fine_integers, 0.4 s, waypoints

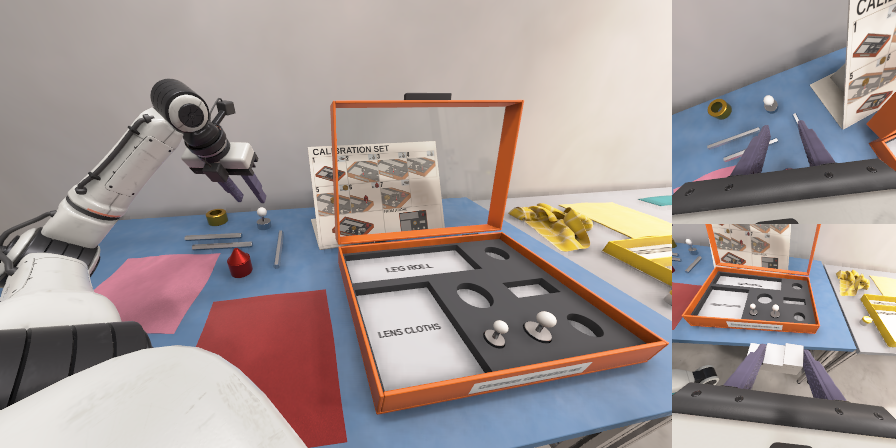R 431 -220 184, 49 54 -68, 74 -67 0, 67. L 359 601 169, 45 35 -82, 61 -79 0, 52. Base. Head 45 30. Camera 134 64 397, 61 61 -50, 71 -71 0
43126,-21987,18404,-23928,-10643,-10447,6672,35852,60103,16880,-26768,-9219,-8362,5198,0,0,0,7842,5234

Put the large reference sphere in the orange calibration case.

43102,-21989,18528,-23903,-10624,-10470,5687,42291,70119,7825,-26238,-10040,-8292,5198,0,0,-5,7837,5234
